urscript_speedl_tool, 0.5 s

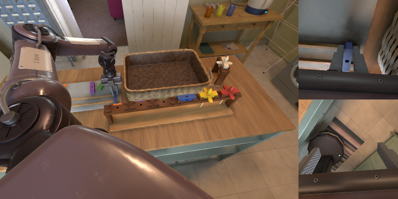R 555 367 64, 0 100 0, 80 0 -59, 110. L -211 630 504, 3 97 -23, 99 0 14, 17. Base. Head 36 54. Camera 1542, 0 81 58, 100 0 0

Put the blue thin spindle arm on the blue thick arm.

speedl(in_tool([0.000, 0.000, 0.000, 0.00, 0.00, 0.00]), a=5) # right
rq_move(0) # right
speedl(in_tool([0.002, 0.006, -0.099, 0.00, 0.00, 0.00]), a=5) # left
rq_move(255) # left
set_base([0.000, 0.000, 0.000])
set_head([0.00, 0.00])
